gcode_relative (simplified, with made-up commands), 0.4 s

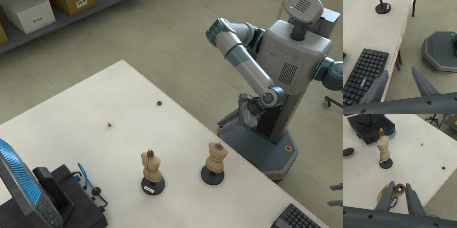R 641 -12 1062, 34 -50 -80, -83 -56 0, 32. L 486 488 853, 13 -54 -83, -97 -24 0, 67. Base. Camera 1343 306 2048, -49 -41 -77, -65 76 0

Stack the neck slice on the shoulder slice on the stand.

T1 G91 G1 X21.7 Y15.1 Z-10.9 A-0.2 B-0.1 C-0.3 S21.3
T2 G91 G1 X0.1 Y0.3 Z-0.2
